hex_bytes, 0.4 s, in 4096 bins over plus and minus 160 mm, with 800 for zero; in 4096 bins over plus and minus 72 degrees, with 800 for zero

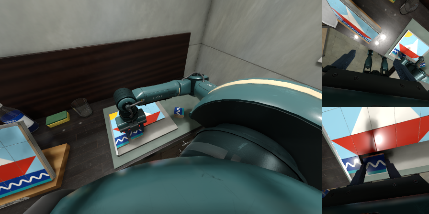R -118 445 265, 0 100 1, 88 -1 47, 54. L -391 125 142, 0 100 -1, 71 0 71, 110. Base. Head -45 46. Camera 500, 0 72 69, 100 0 0

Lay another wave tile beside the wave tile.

8077FE8587FF8007FF963800800800800800800000800800800800800
